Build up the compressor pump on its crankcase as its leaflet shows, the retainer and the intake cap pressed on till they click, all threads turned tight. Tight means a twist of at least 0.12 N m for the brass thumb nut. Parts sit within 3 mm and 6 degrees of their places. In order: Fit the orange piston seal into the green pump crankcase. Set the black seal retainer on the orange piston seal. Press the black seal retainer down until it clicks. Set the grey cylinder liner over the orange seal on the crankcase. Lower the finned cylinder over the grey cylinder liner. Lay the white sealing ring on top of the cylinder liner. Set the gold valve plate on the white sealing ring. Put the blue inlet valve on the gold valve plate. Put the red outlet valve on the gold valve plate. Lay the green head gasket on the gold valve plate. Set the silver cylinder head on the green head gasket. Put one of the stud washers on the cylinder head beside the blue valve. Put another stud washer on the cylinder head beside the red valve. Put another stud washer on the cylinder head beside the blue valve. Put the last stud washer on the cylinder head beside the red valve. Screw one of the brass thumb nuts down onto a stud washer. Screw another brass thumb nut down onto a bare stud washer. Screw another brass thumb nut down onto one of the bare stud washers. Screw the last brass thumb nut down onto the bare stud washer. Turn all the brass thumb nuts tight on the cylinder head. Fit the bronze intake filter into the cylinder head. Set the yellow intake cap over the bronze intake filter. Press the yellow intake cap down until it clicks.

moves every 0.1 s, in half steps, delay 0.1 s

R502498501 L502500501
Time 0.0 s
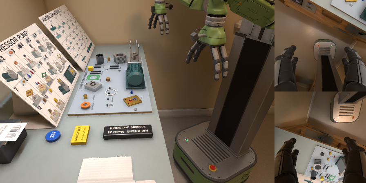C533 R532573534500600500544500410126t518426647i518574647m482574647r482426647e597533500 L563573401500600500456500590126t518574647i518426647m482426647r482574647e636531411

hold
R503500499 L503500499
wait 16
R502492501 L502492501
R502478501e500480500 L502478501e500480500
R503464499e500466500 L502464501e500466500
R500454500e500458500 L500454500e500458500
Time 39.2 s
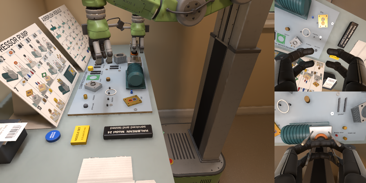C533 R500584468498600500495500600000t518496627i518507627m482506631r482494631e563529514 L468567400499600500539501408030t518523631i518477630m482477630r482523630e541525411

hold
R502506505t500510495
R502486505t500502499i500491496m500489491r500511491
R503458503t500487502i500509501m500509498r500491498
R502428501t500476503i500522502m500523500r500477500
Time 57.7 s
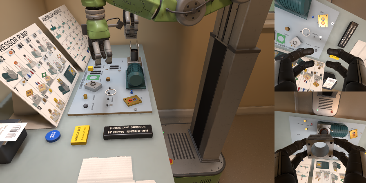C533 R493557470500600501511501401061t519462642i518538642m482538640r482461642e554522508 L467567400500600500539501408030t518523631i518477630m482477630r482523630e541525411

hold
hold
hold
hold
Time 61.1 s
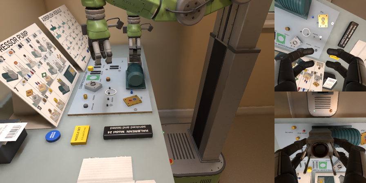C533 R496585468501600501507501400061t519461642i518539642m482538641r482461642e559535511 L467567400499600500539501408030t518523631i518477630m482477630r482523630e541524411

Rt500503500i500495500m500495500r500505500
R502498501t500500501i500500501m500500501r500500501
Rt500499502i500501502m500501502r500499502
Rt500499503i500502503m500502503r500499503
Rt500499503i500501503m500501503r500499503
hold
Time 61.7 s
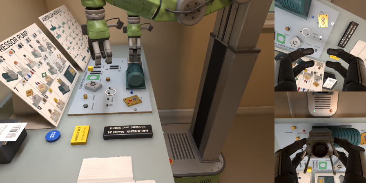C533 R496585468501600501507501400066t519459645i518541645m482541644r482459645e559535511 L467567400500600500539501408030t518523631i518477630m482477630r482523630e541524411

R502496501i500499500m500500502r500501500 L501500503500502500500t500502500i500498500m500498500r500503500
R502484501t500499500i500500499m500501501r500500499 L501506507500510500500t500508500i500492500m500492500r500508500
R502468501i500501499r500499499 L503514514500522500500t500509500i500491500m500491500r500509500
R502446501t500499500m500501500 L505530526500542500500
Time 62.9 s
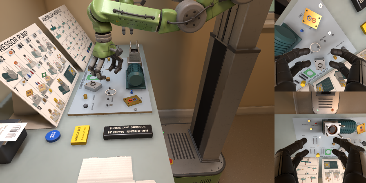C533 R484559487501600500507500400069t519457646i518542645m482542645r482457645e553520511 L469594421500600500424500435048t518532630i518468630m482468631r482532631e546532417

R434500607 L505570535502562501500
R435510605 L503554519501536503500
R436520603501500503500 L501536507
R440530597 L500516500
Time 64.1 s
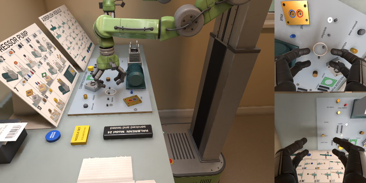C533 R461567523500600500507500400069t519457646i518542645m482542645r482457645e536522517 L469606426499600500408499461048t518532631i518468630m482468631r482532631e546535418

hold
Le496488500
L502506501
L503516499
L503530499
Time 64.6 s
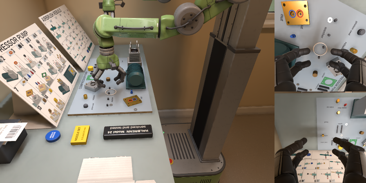C533 R461567523500600500507500400069t519457646i518542645m482542645r482457645e536521517 L469607426500600500408500461048t518532631i518468630m482468631r482532631e545534418

L501536498
L500538500
L503534499
L502524501
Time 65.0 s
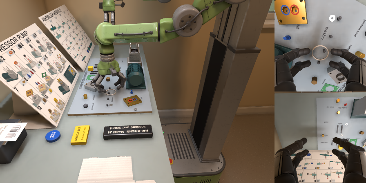C533 R461567523500600500507500400069t519457646i518542645m482542645r482457645e536521517 L469615426500600500408500461048t518532631i518468630m482468631r482532631e544536418

L503516499
L503506499
hold
hold
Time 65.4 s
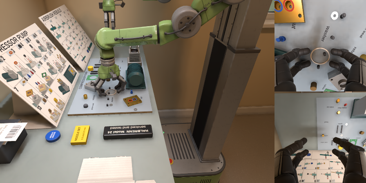C533 R461567523500600500507500400069t519457646i518542645m482542645r482457645e536521517 L469618426499600500408499461048t518532631i518468630m482468630r482532630e544537418

hold
Lt500495500i500505500m500505500r500495500
hold
hold
Lt500495500i500505500m500505500r500495500
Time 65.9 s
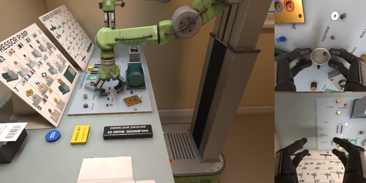C533 R461567523500600500507500400069t519457646i518542645m482542645r482457645e536521517 L469618426499600500408499461040t518528631i518472630m482472630r482528630e544537418

Li500505500m500505500r500495500
Lr500495500
Lt500501500i500501500m500502500r500499500
Lt500499498i500505498m500505498r500495498
Lt500498498r500494497
Lm500506498
Lm500505498r500494498
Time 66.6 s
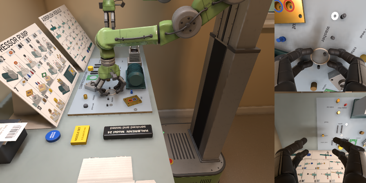C533 R461567523500600500507500400069t519457646i518542645m482542645r482457645e536521517 L469618426499600500408499461036t519526630i518474630m482473630r482526631e544537418

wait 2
L502488501
L502470501
L503442503500496500500
L508418508500490500500
L511398515500484500500
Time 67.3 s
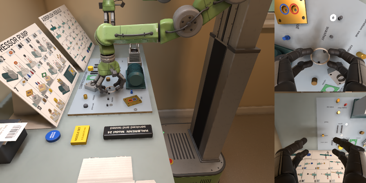C533 R461567523500600500507500400069t519457646i518542645m482542645r482457645e536521517 L469610426499600500409499459036t519526630i518474630m482473630r482526631e546535418

L516388520501480498500
L517384522501478498500
L518384525501476498500
L524390536501474498500
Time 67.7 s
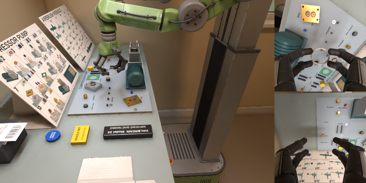C533 R461567523500600500507500400069t519457646i518542645m482542645r482457645e536521517 L472587431499600500416499446036t519526630i518474630m482473630r482526631e549529419

L533400551501474498500
L545424569498474499500
L556450584498472499500
L564474596501474498500
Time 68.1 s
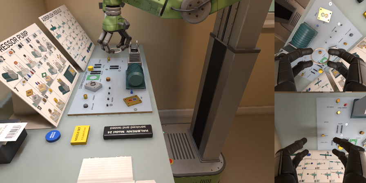C533 R461567523500600500507500400069t519457646i518542645m482542645r482457645e536521517 L479569442498600499427498431036t519526630i518474630m482473630r482526631e553524421

L566490597501476498500
L562498591501478498500
L555500581501482498500
L540500560503486499500
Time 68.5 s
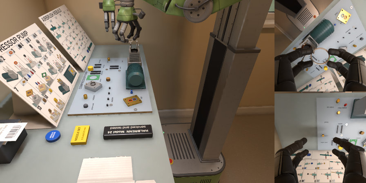C533 R461567523500600500507500400069t519457646i518542645m482542645r482457645e536521517 L492566461499600499440498420036t519526630i518474630m482473630r482526631e556526424

L526500537503492499500
L513498516503496499500
L507500505
hold
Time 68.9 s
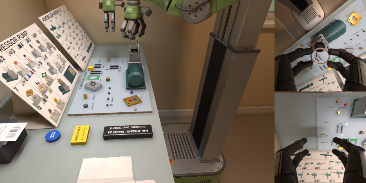C533 R461567523500600500507500400069t519457646i518542645m482542645r482457645e536521517 L496566469499600500444499417036t519526630i518474630m482473630r482526631e556526425

hold
hold
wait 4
L502498496
hold
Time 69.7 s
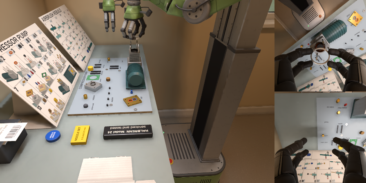C533 R461567523500600500507500400069t519457646i518542645m482542645r482457645e536521517 L496566468500600500444500417036t519526630i518474630m482473630r482526631e556526425

hold
hold
L503512499
L504526500
L502540501
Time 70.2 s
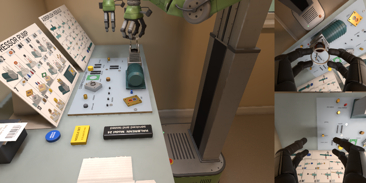C533 R461567523500600500507500400069t519457646i518542645m482542645r482457645e536521517 L496568468500600500444500417036t519526630i518474630m482473630r482526631e557528425

L502552501e506520496
Re498498499 L503556499e507522494
L503550497
L501536498
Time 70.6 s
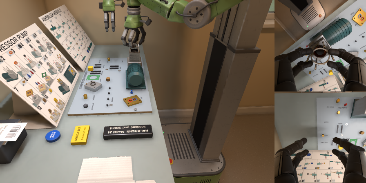C533 R461567523500600500507500400069t519457646i518542645m482542645r482457645e536521517 L496579469500600500444500417036t519526630i518474630m482473630r482526631e558533424

L503522499
L503510499
hold
Lt500499500
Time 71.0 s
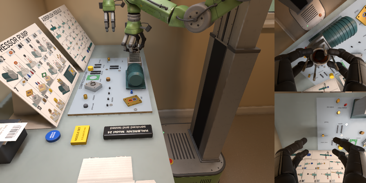C533 R461567523500600500507500400069t519457646i518542645m482542645r482457645e536521517 L496583469500600500444500417035t519526630i518475630m482474630r482526630e558534424

hold
Li500503499m500503500r500496499
L503498499t500499500i500501500m500501500r500499500
Lt500501500i500499500m500499500r500501500
Lt500502500i500498500
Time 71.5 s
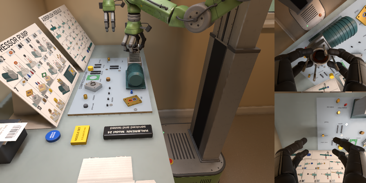C533 R461567523500600500507500400069t519457646i518542645m482542645r482457645e536521517 L496583469500600500444500417035t519526630i518475630m482474630r482526631e558534424

L501498498t500503500i500497500m500498500r500502500
Lt500503500i500497500m500497500r500503500
Lt500503500i500497500m500496500r500504500
L503498499i500497500m500497500
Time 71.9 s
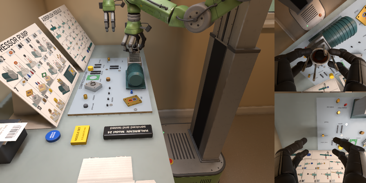C533 R461567523500600500507500400069t519457646i518542645m482542645r482457645e536521517 L496583468500600500444500417041t519529630i518472630m482471630r482529631e558534424

hold
L503494499
L503482499
L503462499
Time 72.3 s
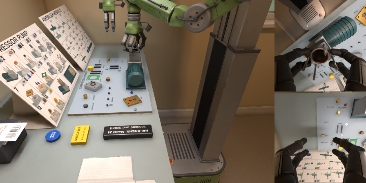C533 R461567523500600500507500400069t519457646i518542645m482542645r482457645e536521517 L496581468500600500444500417045t519530630i518470630m482469630r482531631e558533424

L503438499m500500501
L503430499
L502442501
L503464499
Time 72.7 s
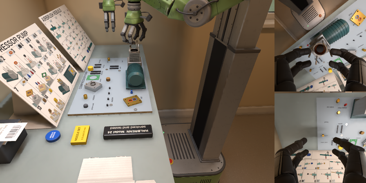C533 R461567523500600500507500400069t519457646i518542645m482542645r482457645e536521517 L496569468499600500444500417045t519531630i518470630m482469631r482531631e557528425

L501482498
hold
hold
L503500499
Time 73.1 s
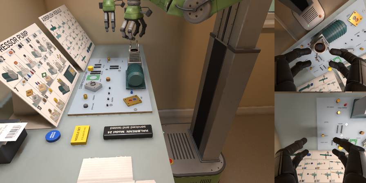C533 R461567523500600500507500400069t519457646i518542645m482542645r482457645e536521517 L496567468500600500444500417045t519531630i518470630m482469631r482531631e556526425

Lt500501502i500498502m500499501r500501501
Lt500508509i500491509m500491508r500508508
Lt500520514i500476515m500477515r500523515
Lt500534514i500465514m500465514r500535514
Lt500533507i500471508m500471508r500530508
Lt500523502i500479502m500479502r500521502
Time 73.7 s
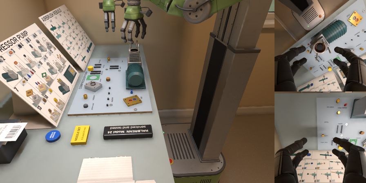C533 R461567523500600500507500400069t519457646i518542645m482542645r482457645e536521517 L496567468500600500444500417102t519558647i518440646m482440647r482560646e556526425

Lm500490500
hold
hold
hold
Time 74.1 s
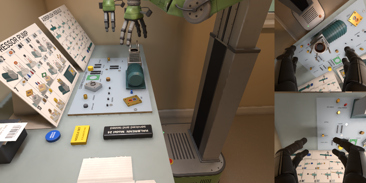C533 R461567523500600500507500400069t519457646i518542645m482542645r482457645e536521517 L496567468500600500444500417126t519574647i518426647m482425647r482574647e556526425

L502486494500494500500t500492500i500505500m500505500r500495500
L502472484500488500500t500488500i500510500m500511500r500490500e504480495
Re500498500 L501472451500478500500t500489499i500511499m500511499r500489499e517476481
L498482415500468500500t500492499i500510499m500510499r500490499
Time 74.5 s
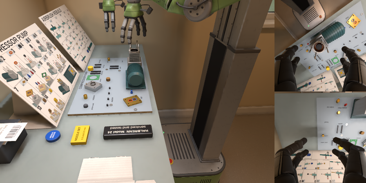C533 R460567523500600500507500400069t519457646i518542645m482542645r482457645e536520517 L496563464500600500452500413112t519563647i518435647m482436647r482565647e558523423

L497494386500462500500t500494499i500510499m500510499r500490499
L497496376500462500500t500495500i500512500m500511500r500488500
L497500371500462500500t500495500i500512500m500512500r500488500
L497500371498460499500t500494500i500513500m500512500r500487500
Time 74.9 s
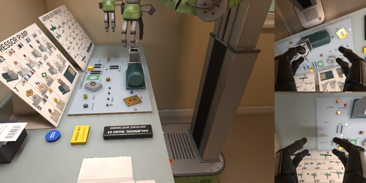C533 R461567523500600500507500400069t519457646i518542645m482542645r482457645e536521517 L495562440499600501477501403091t519556646i518448646m482448647r482551646e566523417

L496504373497458501500t500493500i500512500m500512500r500488500
L497514377497458501500t500492500i500512500m500512500r500488500
L499544393498454499500t500492500i500505500m500505500r500495500e507520499
L498576415498450499500t500491500i500505500m500505500r500495500
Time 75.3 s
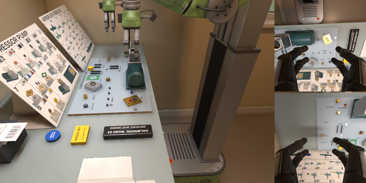C533 R461567523500600500507500400069t519457646i518542645m482542645r482457645e536521517 L495566415499600501508501400069t519547646i518461646m482461647r482538646e569525416

L500606448498452499500t500491500m500503500
L499618476497458501500t500500501
L500618494497466501500t500497500i500508499m500509499r500492499
L500606500497472501500i500501500m500501500r500499500
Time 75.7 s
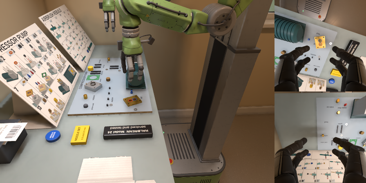C533 R461567523500600500507500400069t519457646i518542645m482542645r482457645e536521517 L494589408500600500537500407060t519541647i518465646m482465646r482535646e570537416

L502578501499484502500i500502500m500502500r500498500
L502552501t500497500i500497500m500497500r500503500
L502524501i500498500r500503500
Lm500498500
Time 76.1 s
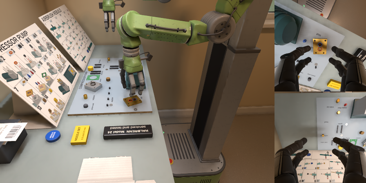C533 R461567523500600500507500400069t519457646i518542645m482542645r482457645e536521517 L494601408500600500544500410056t519537646i518465646m482465646r482535646e571541416

hold
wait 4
L502508501
L502516501
L502528501
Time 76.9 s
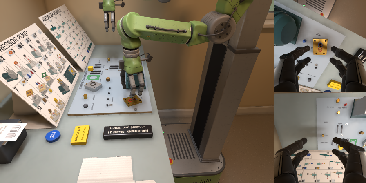C533 R461567523500600500507500400069t519457646i518542645m482542645r482457645e536521517 L494602408500600500544500410056t519536647i518465646m482465646r482536646e571541416

L500534500
L502538501500498500500
L502534501
L502524501
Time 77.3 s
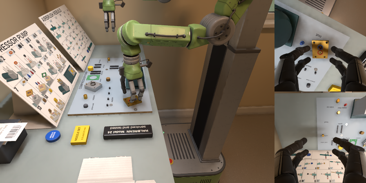C533 R461567523500600500507500400069t519457646i518542645m482542645r482457645e536521517 L494609408500600500545500410056t519536647i518465646m482465646r482536646e571543416

L502514501
L502506501
hold
hold
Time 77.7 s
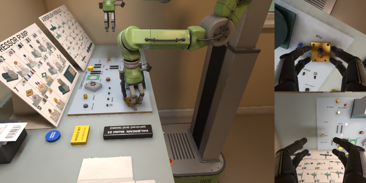C533 R461567523500600500507500400069t519457646i518542645m482542645r482457645e536521517 L494612408500600500545500411056t519536647i518465646m482465646r482536646e571543416

hold
Lt500495500i500505500m500505500r500495500
hold
Lt500495500
Lt500495500i500505500m500505500r500495500
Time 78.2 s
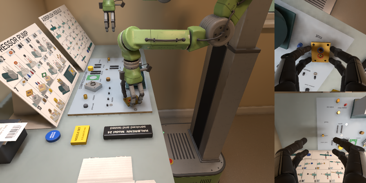C533 R461567523500600500507500400069t519457646i518542645m482542645r482457645e536521517 L494612408500600500545500411048t519532647i518469646m482468646r482532646e571543416

Lt499500500m500505500
Lt500501500i500499500m500501500r500499500
Lt500492498i500509498m500509498r500491498
hold
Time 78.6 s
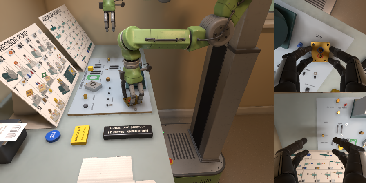C533 R461567523500600500507500400069t519457646i518542645m482542645r482457645e536521517 L494612408499600500545500411043t518530646i518471646m482472646r482529646e571543416

Li500509498m500509498r500491498
Lt500496499i500509498m500509498r500490498
L503502499t500495499i500510498m500510498r500489498
Lt500494498i500512497m500512497r500487497
Lt500493499i500513497m500513497r500486497
L503494499t500492498i500514496m500514496r500484496
L502482501500502500500t500491498i500516496m500516496r500483496
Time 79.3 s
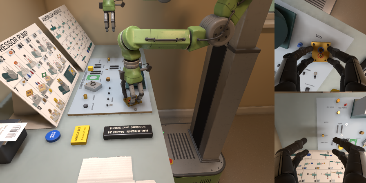C533 R461567523500600500507500400069t519457646i518542645m482542645r482457645e536521517 L494612408500600500545500410036t518526646i518474646m482474646r482529646e571543416

L501456509500512500500t500489497i500517495m500517495r500481495
L502430522500528500500i500518494m500518494r500480494
L504410538500546500500t500487496i500519494m500519494r500479494
L504400554500564500500i500521493m500521493r500477493
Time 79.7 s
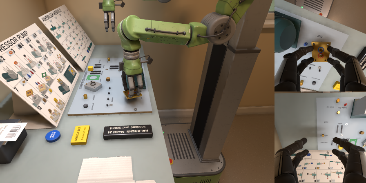C533 R461567523500600500507500400069t519457646i518542645m482542645r482457645e536521517 L494599412499600500527500404036t518526646i518474646m482474646r482529646e572540416

L504396564501576498500t500486495i500522492m500522492r500476492
L503396566501580498500t500485495i500523492m500523492r500475492
L504400569501580498500t500484494i500524491m500525491r500473491
L504402573501582498500
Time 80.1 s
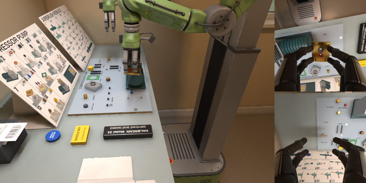C533 R461567523500600500507500400069t519457646i518542645m482542645r482457645e536521517 L495578426499600500473500404036t518526646i518474646m482474646r482529646e570533416

L505412582501584498500
L504426595501588498500
L506448606500588500500
L506468615502586501500
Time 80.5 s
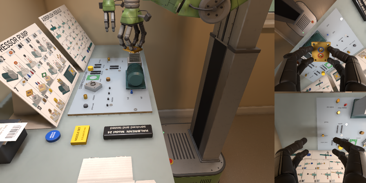C533 R461567523500600500507500400069t519457646i518542645m482542645r482457645e536521517 L495563445500600499422499438036t518526646i518474646m482474646r482529646e564522418

L506486617503580499500
L505494608503572499500
L504498588502558501500
L503500560502538501500
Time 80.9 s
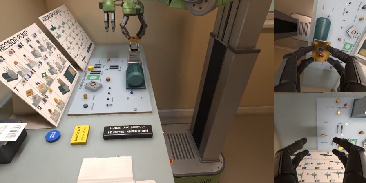C533 R461567523500600500507500400069t519457646i518542645m482542645r482457645e536521517 L496561467500600499401500485036t518526646i518474646m482474646r482529646e557519425

L504500532502520501500
L502498512502508501500
hold
hold
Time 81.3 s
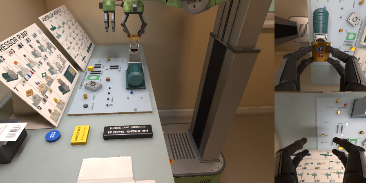C533 R461567523500600500507500400069t519457646i518542645m482542645r482457645e536521517 L496561472500600500400500495036t518526646i518474646m482474646r482529646e555519427

L502500496502500501500
hold
L503498499
hold
